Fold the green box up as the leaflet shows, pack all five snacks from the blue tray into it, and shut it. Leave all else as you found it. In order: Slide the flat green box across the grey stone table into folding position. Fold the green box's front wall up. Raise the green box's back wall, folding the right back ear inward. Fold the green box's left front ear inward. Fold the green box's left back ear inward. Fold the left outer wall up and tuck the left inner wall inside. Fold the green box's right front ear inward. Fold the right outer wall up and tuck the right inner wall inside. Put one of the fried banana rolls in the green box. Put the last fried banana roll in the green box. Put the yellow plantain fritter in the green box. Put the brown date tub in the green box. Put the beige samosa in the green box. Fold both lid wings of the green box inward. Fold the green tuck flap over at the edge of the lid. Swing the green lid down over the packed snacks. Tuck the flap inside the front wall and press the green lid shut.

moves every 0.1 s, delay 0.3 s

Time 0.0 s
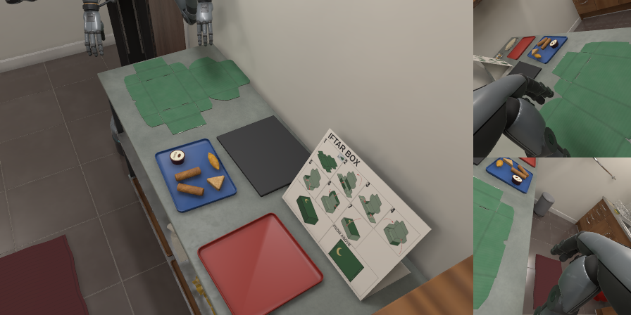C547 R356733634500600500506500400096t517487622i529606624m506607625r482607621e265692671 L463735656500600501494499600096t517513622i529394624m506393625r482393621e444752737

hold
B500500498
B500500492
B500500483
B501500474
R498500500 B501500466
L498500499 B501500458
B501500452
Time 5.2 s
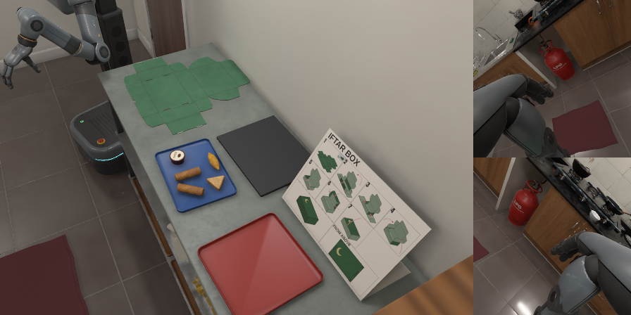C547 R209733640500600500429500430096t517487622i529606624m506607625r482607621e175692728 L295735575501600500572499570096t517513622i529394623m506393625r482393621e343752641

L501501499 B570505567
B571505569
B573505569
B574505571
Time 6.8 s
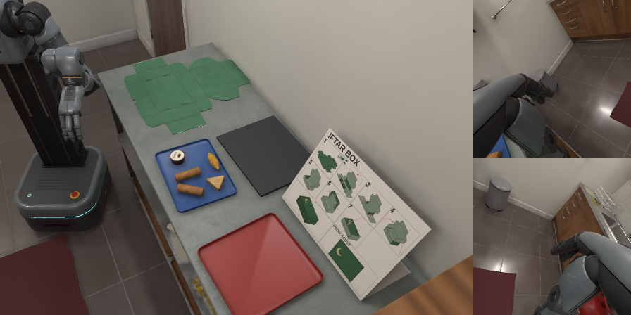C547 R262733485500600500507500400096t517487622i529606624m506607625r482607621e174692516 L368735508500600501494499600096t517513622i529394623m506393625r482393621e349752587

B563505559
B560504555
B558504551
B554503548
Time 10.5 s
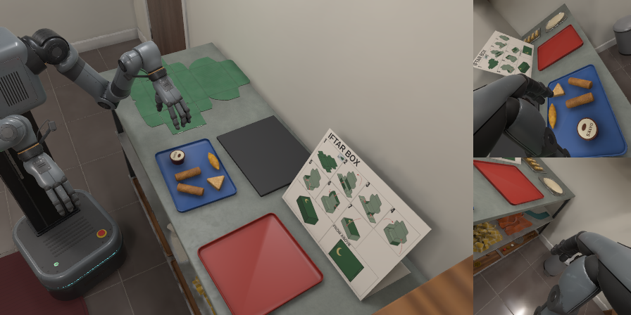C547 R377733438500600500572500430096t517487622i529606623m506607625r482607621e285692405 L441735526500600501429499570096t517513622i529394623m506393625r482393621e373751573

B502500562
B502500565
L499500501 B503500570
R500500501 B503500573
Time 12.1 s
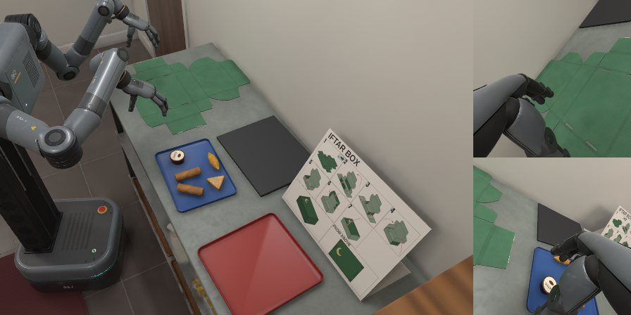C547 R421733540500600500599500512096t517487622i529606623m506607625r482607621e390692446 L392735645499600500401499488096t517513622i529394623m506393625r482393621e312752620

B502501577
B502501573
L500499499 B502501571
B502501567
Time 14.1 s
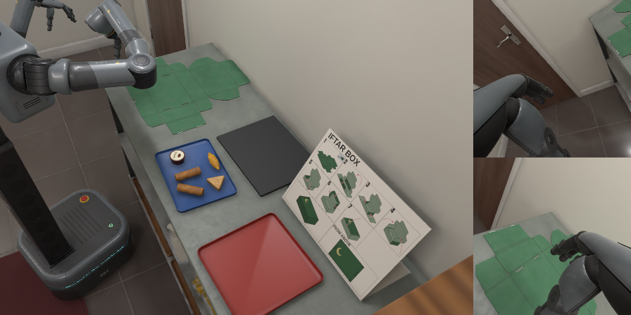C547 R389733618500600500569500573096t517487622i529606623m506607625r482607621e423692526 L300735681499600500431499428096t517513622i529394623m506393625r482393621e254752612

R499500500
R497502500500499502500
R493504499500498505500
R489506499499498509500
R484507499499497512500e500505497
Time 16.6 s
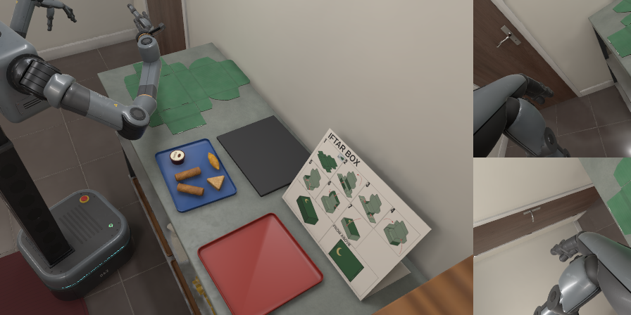C547 R412696635465438570512571569096t517487622i529606623m506607625r482607621e414725498 L300735681499600500431499428096t517513622i529394623m506393625r482393621e254751612

R576537466497526553500e487512487
R565546463497525555500e489511488
R552551461497523555500e491508491
R541552461498522555500e493506494
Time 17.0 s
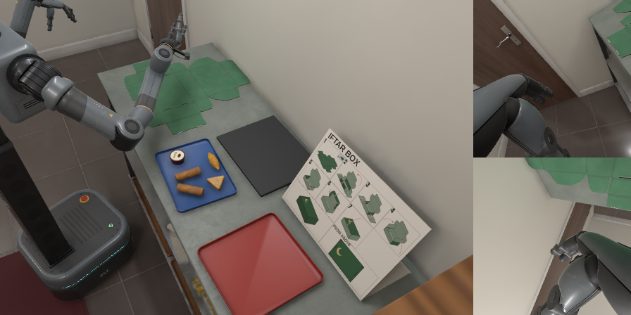C547 R453708624544446572482573566096t517487622i529606623m506607625r482607621e409730491 L300735681499600500431499428096t517513622i529394623m506393625r482393621e254751612

R532551462500522557500
R523546465502523557500
R516538469504523555500
R509529473505523552500
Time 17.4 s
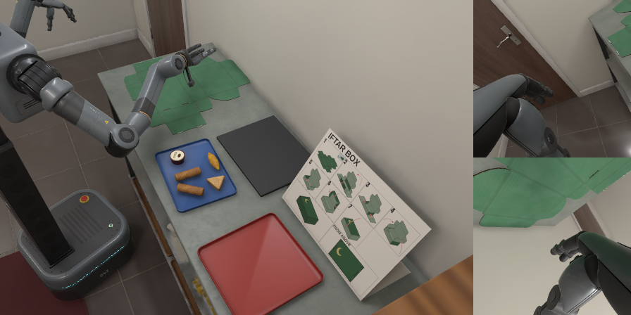C547 R474733606586506550453546575096t517487622i529606623m506607625r482607621e406732487 L300735681499600500431499428096t517513622i529394623m506393625r482393621e254751612

R503519478505522548500
R499511484505520543500e506495507
R497504488505517538500e508493505
R496500491505515534500e507494506
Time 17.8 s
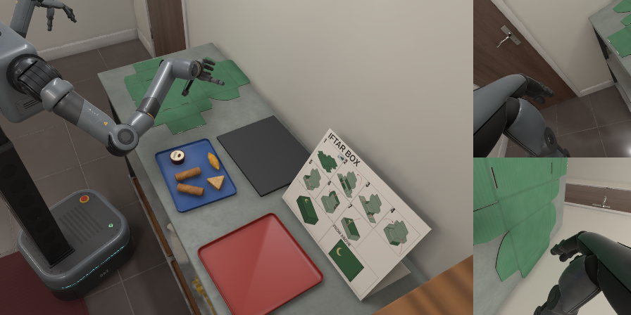C547 R478748594568568526461503592096t517487622i529606623m506607625r482607621e407732489 L300735681499600500431499428096t517513622i529394623m506393625r482393621e254751612

R495497493504513530500
R495495495503511526500
R496494497503509522500
R496494498502507518500
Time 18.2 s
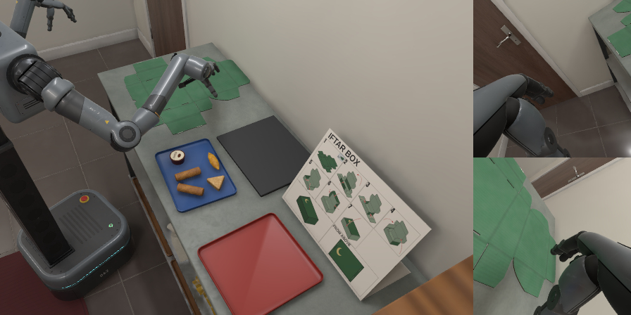C547 R475750589530593521487482598096t517487622i529606623m506607625r482607621e409730491 L300735681499600500431499428096t517513622i529394623m506393625r482393621e254751612

R496496498501505513500
R497497499501504509500
R499497499501502505500
hold
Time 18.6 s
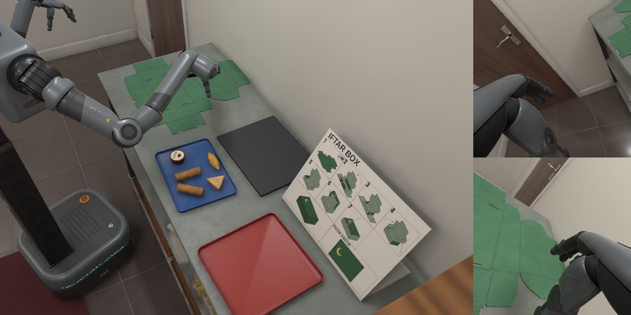C547 R472748588505597522503478598096t517487622i529606623m506607625r482607621e410729494 L300735681499600500431499428096t517513622i529394623m506393625r482393621e254752612

R500500500
hold
hold
R497517501t500502501i500498501m500497500r500497500 L522503500501501499500t500498501i500502501m500503500r500503500
R494534502t500508502i499492501m500492500r501492500 L543506500501503498500t500492502i499508501m500508500r501508500
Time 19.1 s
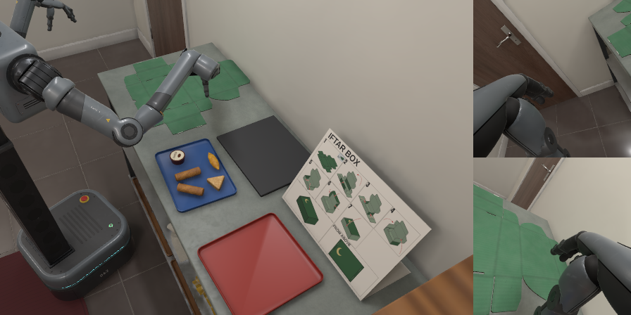C547 R471747588501597523506477597096t517487622i529606623m506607625r482607621e410729494 L300735681499600500431499428096t517513622i529394623m506393625r482393621e254752612

R493541502t500511501i499489501m500488500r501488500 L552508500501503498500t500489501i499511501m500512500r501512500
R494538502t500510501i499488500m500488500r501488500 L553508500502503498500t500489501i499512500m500512500r501512500
R496524501t500512500i499489500m500488500r501488500 L552508499502504498500t500488500i499511500m500512500r501512500
Rt500512500i499488500m500488500r501488500 L551508499502504497500t500489500i499512500m500512500r501512500
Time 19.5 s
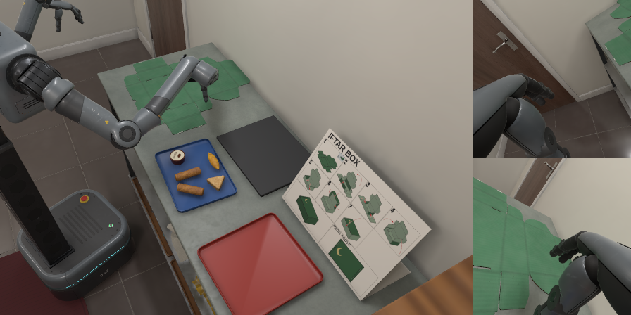C547 R469759589501597523506477597087t517495624i528598625m506599625r483599621e407733494 L315738681501600501429501430087t517505624i528403625m506401625r483401621e259752614

Rt500511500i499488500m500488500r501488500 L551508499502503497500t500489500i499512500m500512500r501512500
Rt500511500i499490500m500490500r501494500 L551508500502503497500t500489500i499510500m500510500r501506500
R500500500i500496500m500498500r500495500 L552508500502503497500i500504500m500502500r500505500
Rt500499500i500499500m500499500r500498500 L552508500502503497500t500501500i500501500m500501500r500502500
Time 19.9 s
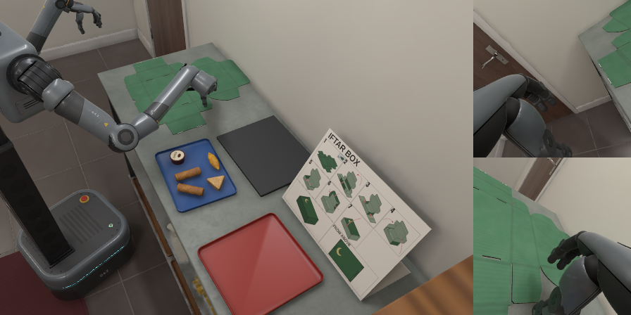C547 R468765589502597523506477597061t517507624i527584625m506586625r484585621e405735494 L335741681504600503425505433061t517493624i527416625m506415625r484415621e265751617

Rt500502500i500499500m500498500r500497500 L551507499503503497500t500498500i500501500m500502500r500503500
Rt500509499i499493499m500496499 L551507499503504497500t500491499i499507499m500504499
Rt500501500i500499500m500498500 L551508500502504497500t500499500i500501500m500502500
Rt500505500i500498500m500498500 L551508500502503497500t500501500
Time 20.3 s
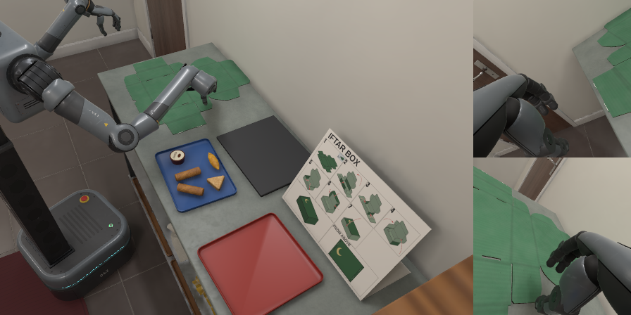C547 R468765589502597522506477597049t517514624i526578625m506579625r485579621e405735493 L360745682508600506423510437048t517486624i526422625m506421625r485421621e278749620

Rt500497500i500503500m500500501 L552508500502503497500t500503500
L551508500502503497500
Ri500502500 L551508500502503497500
L551507500502503497500e527483506
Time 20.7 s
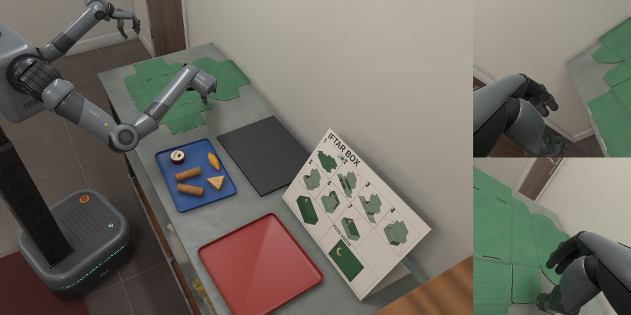C547 R468765589502597522506477597040t517519624i526575625m506577625r485577621e405735493 L383748682511599508420514442044t517484624i526423625m506423625r485422621e290745623

L551507500502503497500e525479509
L551508500502503497500e525476511
L551509500502503497500e527472510
L548511500502503497500e527471507
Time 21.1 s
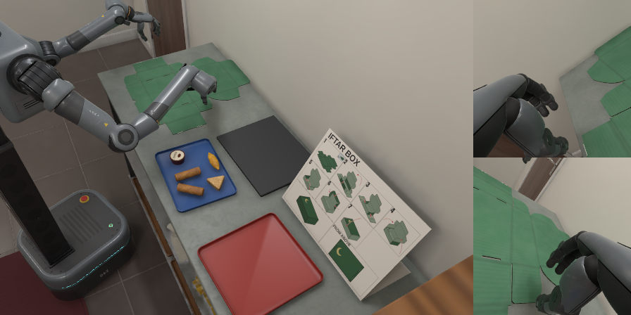C547 R468765589502597523506477597044t517516623i526577625m506577625r485577621e405735493 L405751682515598510418518446044t517484623i526423625m506423625r485423621e303737626

L534524497501502497500e517481503
L517536495500501497500e506495499
L505527497500501498500
L500510499
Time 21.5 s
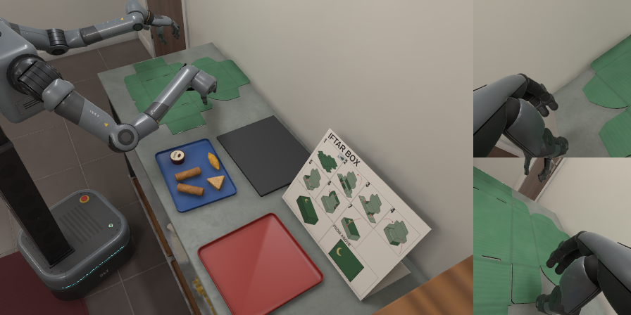C547 R468765589502597523506477597044t517516623i526577625m506577625r485577621e405735493 L425758681518598511416521450044t517484623i526423625m506423625r485423621e314726629

hold
hold
L500500500
R500505500e501503498 L500505500e500505500
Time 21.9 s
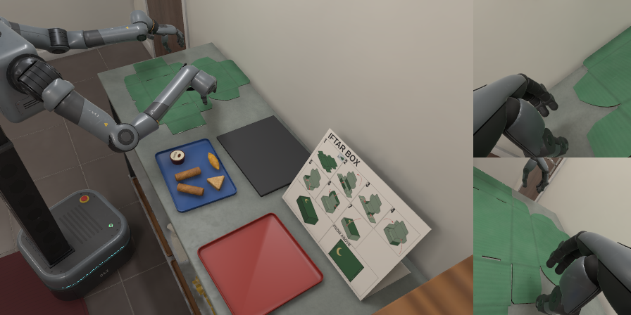C547 R468765589502597523506477597044t517516623i526577625m506577625r485577621e405735494 L426765681519597511416522451044t517484623i526423625m506423625r485423621e314726628

R500512500e501510498 L500512500e500512500
R500517500e501516499 L500517500e500517500
R500515500e500516500 L500515500e500516500
R500508500e500510500 L500508500e500510500
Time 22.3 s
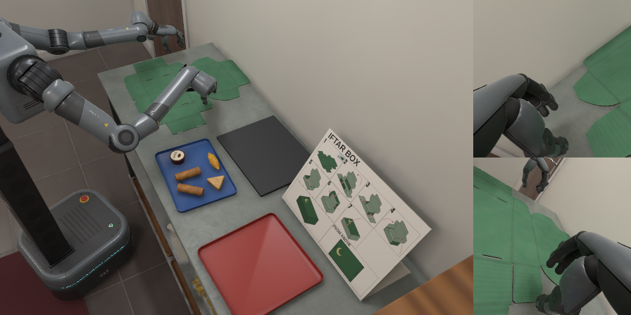C547 R468767589502597523506477597044t517516623i526577625m506577625r485577621e406737493 L426767680520597511416523451044t517484623i526423625m506423625r485423621e314728628

Le500502500
hold
hold
hold
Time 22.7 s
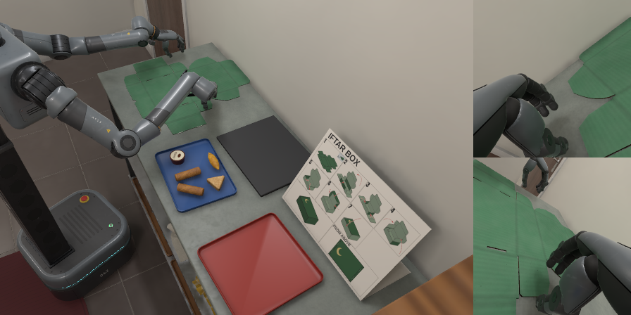C547 R468771589501597523506477597044t517516623i526577625m506577625r485577621e406742493 L426771681519597511416522451044t517484623i526423625m506423625r485423621e314733628

L500501500
R499503499 L499504499
R499507498 L498507499
R499509498 L498510499
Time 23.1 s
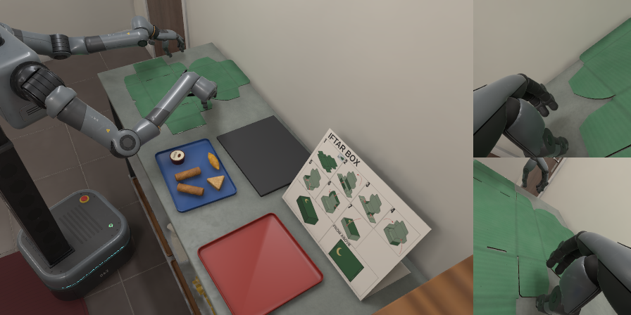C547 R468772589501597523506477597044t517516623i526577625m506577625r485577621e406741493 L426772681519597511416522451044t517484623i526423625m506423625r485423621e314733628

R499509497 L498511499
R499505498499501500500 L499508499500499500500
L499504500
R500499500500500500500 L500502500
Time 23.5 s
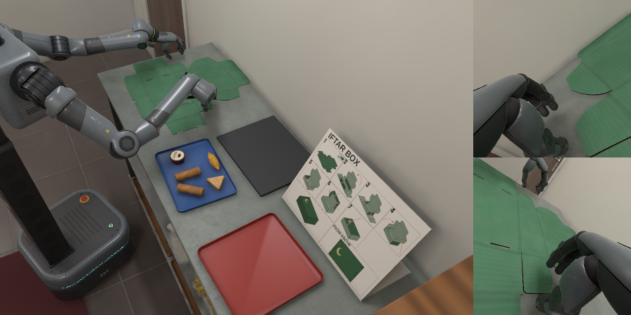C547 R468775588501597523506477597044t517516623i526577625m506577625r485577621e405742493 L425775680519597511416522451044t517484623i526423625m506423625r485423621e313734627

L500502500
R500500500 L500501499
R500501500 L500501499
L500501500
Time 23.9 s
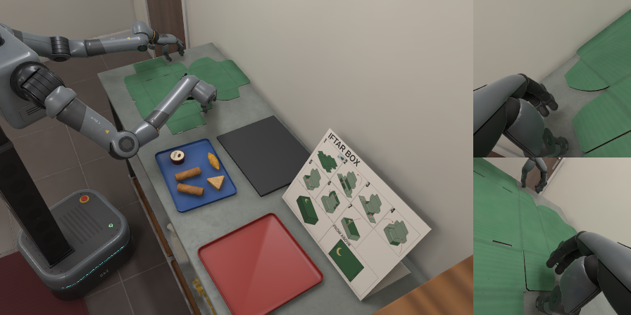C547 R468775588502598522506478597044t517516623i526577625m506577625r485577621e405742492 L425777680519597511416523450044t517484623i526423625m506423625r485423621e314734627

hold
hold
hold
R500501499
L499501500
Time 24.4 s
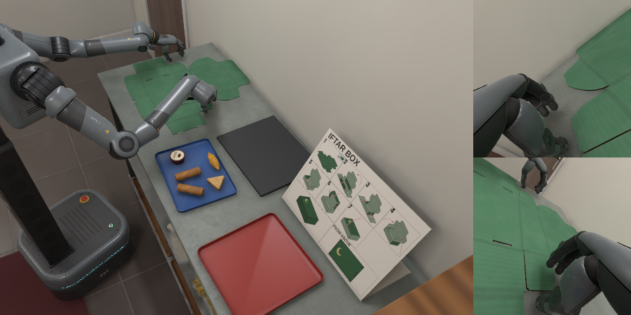C547 R468775588501598522506478597044t517516623i526577625m506577625r485577621e405742492 L425777680519597511416522450044t517484623i526423625m506423625r485423621e314734627

R500501500
R500501500 L500502500
hold
hold
hold
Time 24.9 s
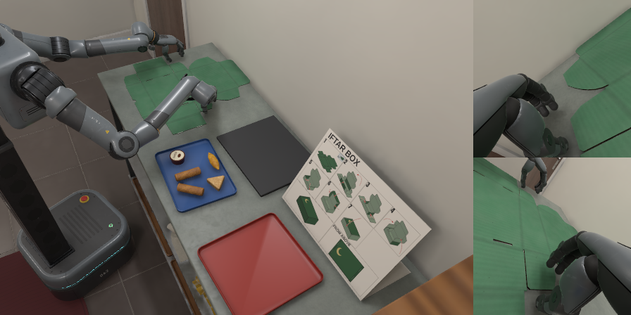C547 R468776588501598522506478597044t517516623i526577625m506577625r485577621e405743492 L425778680519597511416522450044t517484623i526423625m506423625r485423621e314735627

hold
R500501500 L500501500
hold
L500502500
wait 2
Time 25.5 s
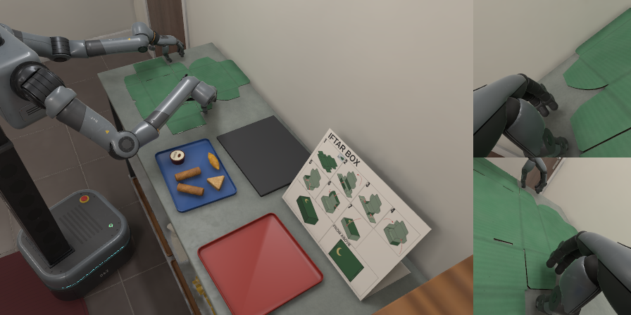C547 R468776588501598522506478597044t517516623i526577625m506577625r485577621e404743492 L425778680519597511416522450044t517484623i526423625m506423625r485423621e314735626

hold
R500501501
hold
R500502500
hold
R500501500
hold
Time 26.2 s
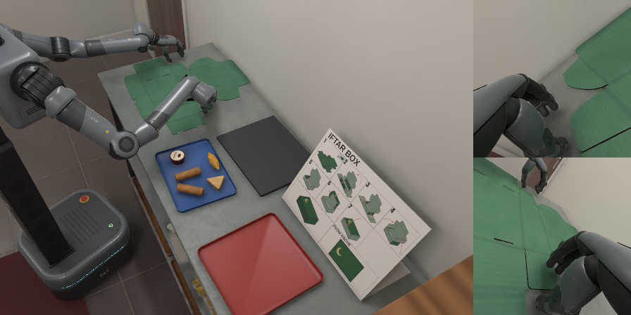C547 R468777588502598522506478597044t517516623i526577625m506577625r485577621e404743493 L425778680519597511416522450044t517483623i526423625m506423625r485423621e314734626

hold
R498501501 L499502498t500500501
R493501503 L497502493
R487501503 L493502489500501500500
R482501500 L486502487t501503500
R479501496501499501500 L480502488
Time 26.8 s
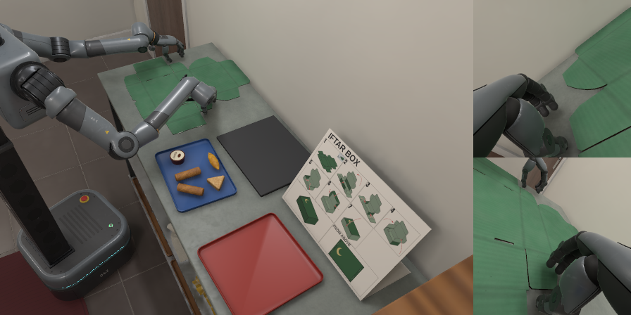C547 R467777588502598522506478597044t517516623i526577625m506577625r485577621e404743492 L425778679519597511416522450042t516481624i526423625m506423625r485423621e313736626

R476501494 L476502489t500504500
R475501493500500500500 L475502489t500505500
R476501492 L474502490
R476501492 L474502490t500506500
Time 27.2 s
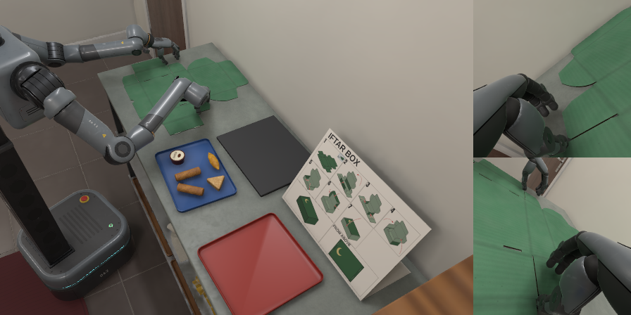C547 R458777587501597523506477597043t516517623i526577625m506577625r485577621e400746487 L418778673520597511416523451041t517481624i526423625m506423625r485423621e303743626

R475501493t501499501 L475502490
R475501494 L476502489
R475502494 L476502489
R478502495t502499500 L475502489t499505501
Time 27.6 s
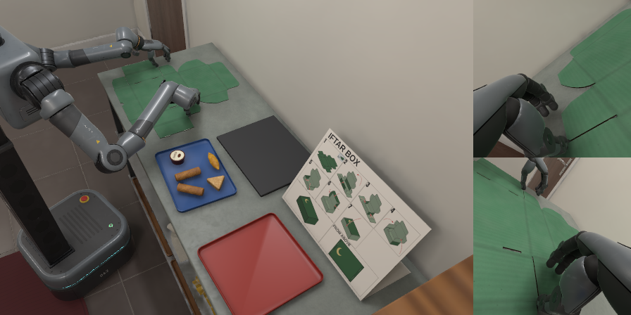C547 R448777584502597522506478597043t516517623i526577625m506577625r485577621e394748480 L407778669520597511416523451043t517483623i526423625m506423625r485423621e292749625

R487502497t503499500 L475502488
R495502500 L476503488
L476503489t501504500
Rt503500500 L475503489t501504500
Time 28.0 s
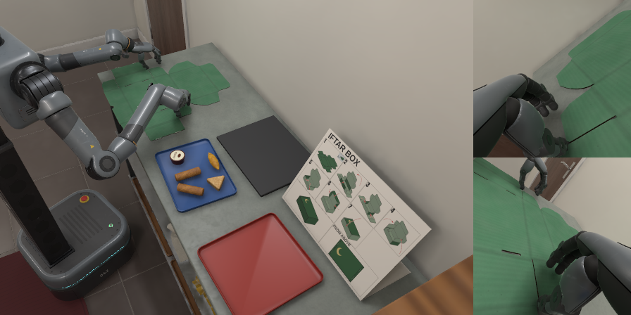C547 R440777582502598522506478597045t516516624i526577625m506577625r485577621e390749475 L397778664520597512416523451045t516484624i526423625m506423625r485423621e282754623

L475503489t501504500
Rt502501500 L476502488
L475502488
L478502490t500504500
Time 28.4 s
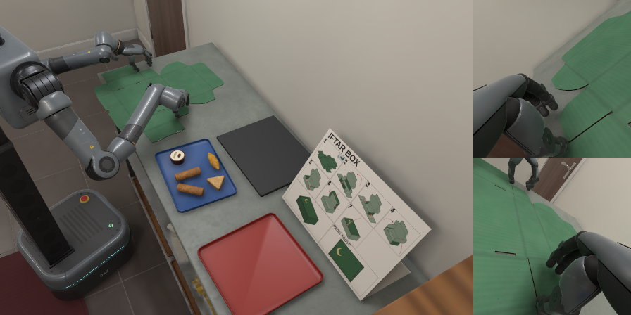C547 R440777582502598522506478597045t517516624i526577625m506577625r485577621e390749475 L387778659520597512416523451044t517483624i526423625m506423625r485423621e272756619

R500501500 L487502495
hold
Rt500499500 L499502500
Rt499499500 Lt499504500
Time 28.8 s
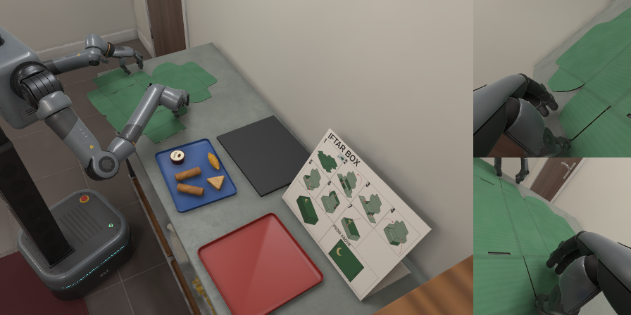C547 R439777582501598522506478597044t518517624i526577625m506577625r485577621e389749475 L379778655520597512416523451044t518484624i526423625m506423625r485423621e264758616

R502497500 L500498501
R506484500 L500485506
R509474500t499500500 L501475509500500500500t499502500
R506482500 L500482506t500498500
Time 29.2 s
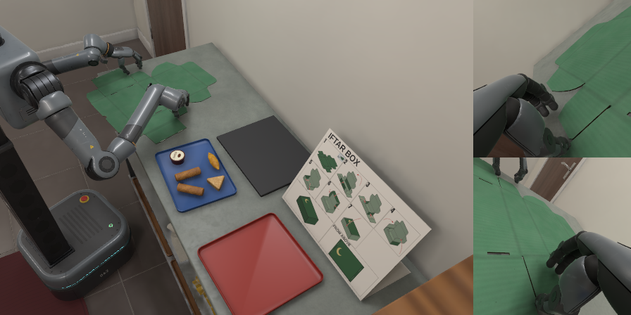C547 R440777582501598522506478597044t518517624i526577625m506577625r485577621e390749475 L378778655519597511416522451046t517485624i526423625m506423625r485423621e264758616

R501495500 Lt500497500
L500499500t500497500
R500499500 L500499500
hold
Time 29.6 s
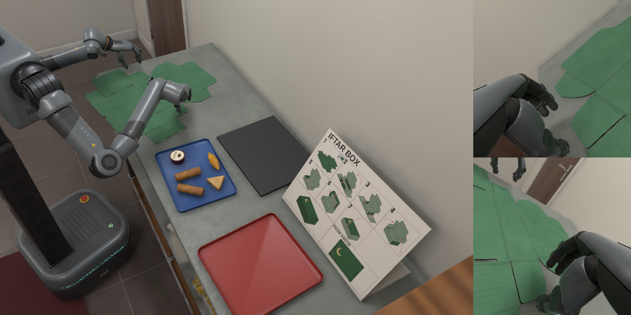C547 R442770582501598522506478597044t517516624i526577625m506577625r485577621e393747476 L378771657519598511416522451046t517486624i526423625m506423625r485423621e265756619

hold
B494500500
B480500500
B465500500
B455500500
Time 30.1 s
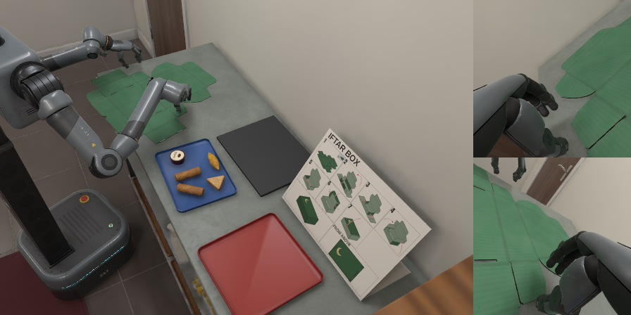C547 R442770582501597522506478597044t517516624i526577625m506577625r485577621e392747475 L379771657519598511416522451045t517484624i526423625m506423625r485423621e265756619

B455500500
B462500500
B476500500
hold
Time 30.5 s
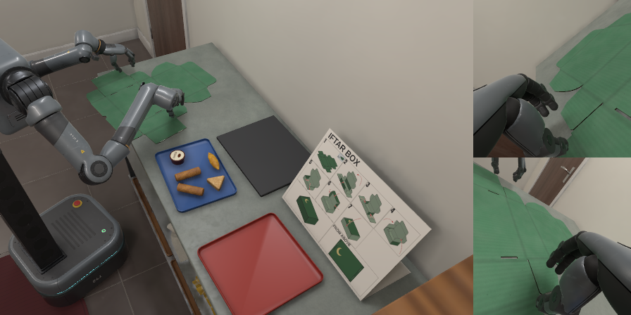C547 R431769570501597522506478597044t517517624i526577625m506577625r485577621e380747463 L368770645519597511416522451045t517484624i526423625m506423625r485423621e253756606

hold
hold
hold
hold
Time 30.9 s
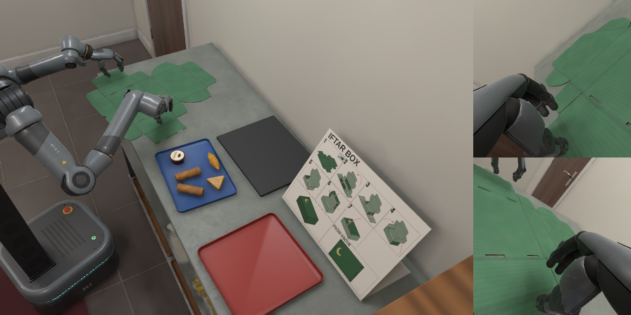C547 R425769564502597522506477597044t517517624i526577625m506577625r485577621e376747458 L362770639519597512416523451045t517484624i526423625m506423625r485423621e249756602

hold
hold
hold
hold
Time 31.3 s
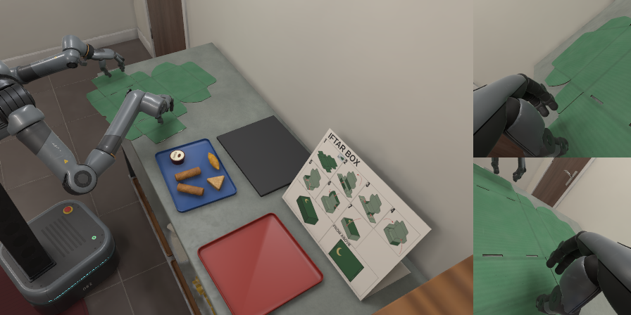C547 R425769564501597522506478597044t517517624i526577625m506577625r485577621e376747458 L362771640519597511416522451045t517484624i526423625m506423625r485423621e249756602

hold
R488500510497494499500t500495500i500505500m500505499r500505500 L496498480501506497500
R477501522493488499500t500492500i501508500m500508499r499508500 L493498461501512493500
R472501527492485499500m500507500 L491499452501515492500
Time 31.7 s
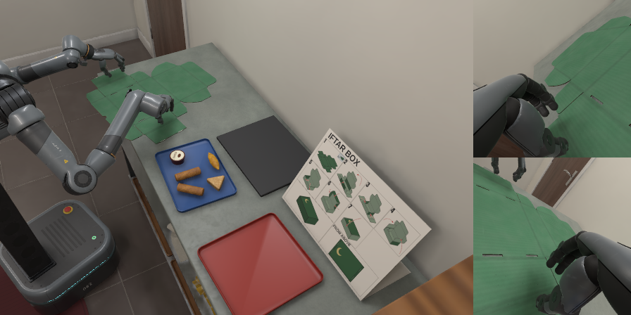C547 R426770564501597522506478597044t517517624i526577625m506577625r485577621e376747458 L362771640519597511416522451045t517484624i526423625m506423625r485423621e249756602

R472502526492485499500 L491499452501516492500
R473503526492485498500 L491500452501516492500
R473503526492485499500 L491500452501515492500
R473505525492486499500 L492500453501515492500
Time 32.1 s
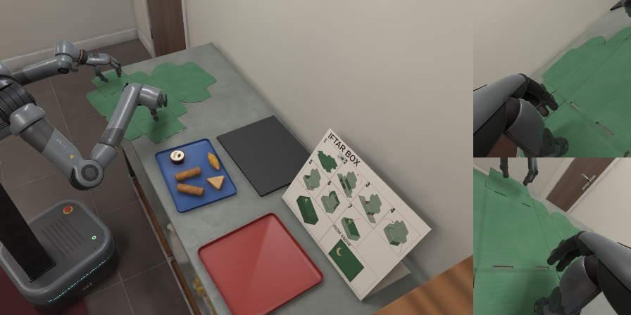C547 R416770573500599513488487598058t517510624i527584625m506584625r484585621e383745467 L360770624530595509411531467045t517484624i526423625m506423625r485423621e238758596

R474508523493487499500 L492500452501516491500
R483511515496492499500 L491500453501515491500
R493514507498496500500 L491501453501515492500
R498516501 L493503453501515492500
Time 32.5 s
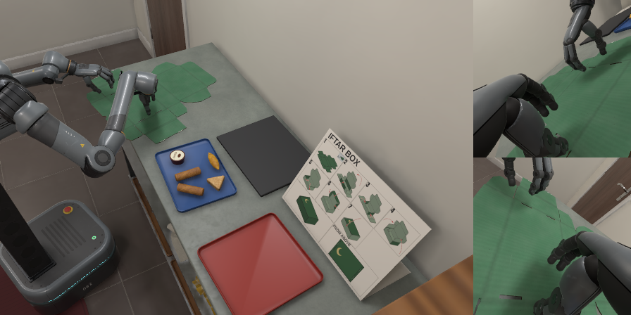C547 R404772583501600500467500594060t517509624i527585625m506585625r484585621e388743480 L357769603543590503410543488045t517484624i526423625m506423625r485423621e227756591

R500515500 L495507459500514493500
R501510499 L499517474500509496500
L505527491500504498500
R501509499 L512527501
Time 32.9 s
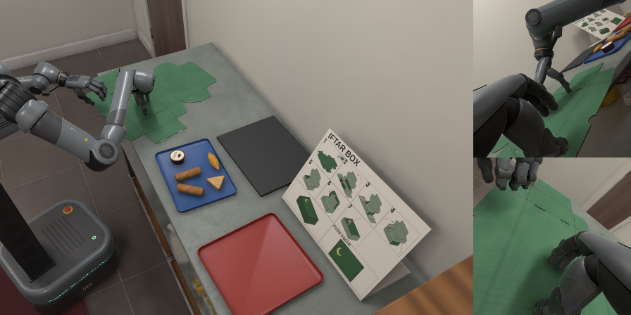C547 R401778587501600498461502592059t517509624i527585624m506584624r484585621e388744482 L354770582554584494416554509045t517484624i526423625m506423625r485423621e220753589

Rm500502501 L515522504
L518513505
Ri500501501m500503501 L519505505
L512501504
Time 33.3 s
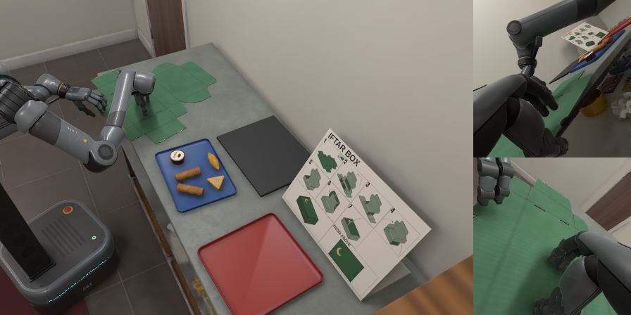C547 R401778587500600500461500592059t517509624i527584624m506583624r484585621e388744482 L357780578556582491419557514045t517484624i526423625m506423625r485423621e223755589

Ri500502501 L505500502
Rm500504501
hold
hold
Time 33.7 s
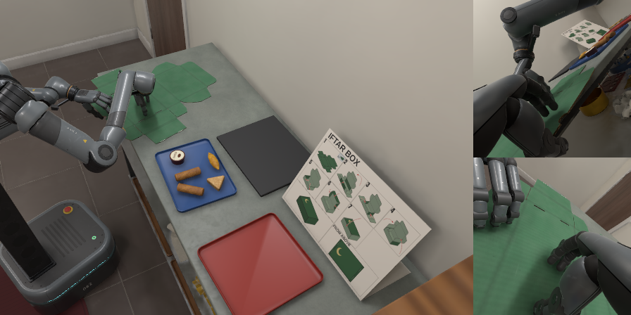C547 R401778587500600500461500592059t517508624i527584625m506584624r484585621e388744482 L362782579556583491419556514045t517484624i526423625m506423625r485423621e228757591

Ri500502500m500504501
L501501502
hold
L501501502
Rm500505501 L501501502
Ri500503500
hold
L503493502500500501500
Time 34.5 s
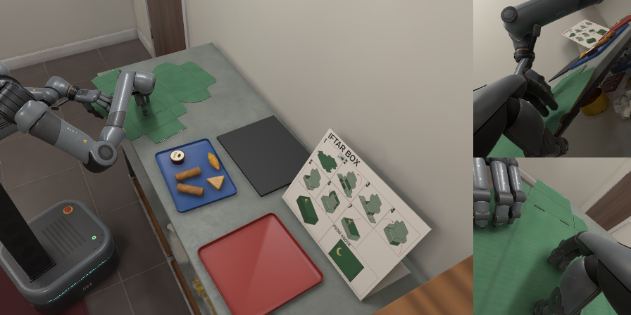C547 R401778587500600500461500592059t517508624i527584625m506584624r484585621e388744482 L362782579556583491419556514045t517484624i526423625m506423625r485423621e228757591

Rm500505501 L505479504500499503500
L510471507500496506500t500499500
L515471511501492510500
Rm500505501 L519475513501489512500t499495500
L520481514501488513500t499493500
